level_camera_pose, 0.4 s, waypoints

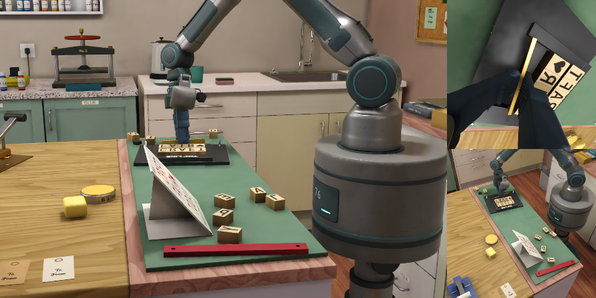R -117 383 1610, 7 96 -26, 26 -27 -93, 5. Base. Camera 429, 0 24 97, 100 0 0
R471596652507596474526473407005 B500500500

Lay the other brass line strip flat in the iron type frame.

R471599652503596473515473405000
